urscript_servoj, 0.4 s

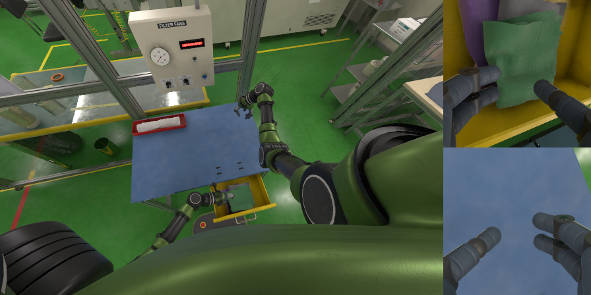R joints 14 30 69 41 -86 101, 678 -294 952, 9 0 -100, -42 -91 -4, 30, tips 0 -24 146, 12 23 147, -12 23 146. L joints -42 -22 92 81 -45 81, 233 -87 792, 0 -50 -87, 0 -87 50, 32, tips 0 25 146, 12 -24 147, -12 -24 146. Torso joints 723. Base. Camera 96 -16 1709, 45 -11 -88, -23 -97 0
servoj([0.2465, 0.5200, 1.2028, 0.7100, -1.4994, 1.7576]) # right
rq_move(194) # right
set_thumb([0.000, -0.024, 0.146]) # right
set_index([0.012, 0.023, 0.147]) # right
set_middle([-0.012, 0.023, 0.146]) # right
servoj([-0.7296, -0.3872, 1.6084, 1.4206, -0.7841, 1.4171]) # left
rq_move(191) # left
set_thumb([0.000, 0.025, 0.146]) # left
set_index([0.012, -0.024, 0.147]) # left
set_middle([-0.012, -0.024, 0.146]) # left
set_torso([0.723])
set_base([0.000, 0.000, 0.0000])

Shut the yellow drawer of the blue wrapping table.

servoj([-0.7530, -0.4023, 1.6990, 1.2972, -0.7748, 1.5648]) # left
set_index([0.012, -0.024, 0.146]) # left
set_middle([-0.012, -0.024, 0.147]) # left
set_base([0.000, 0.000, -0.0002])
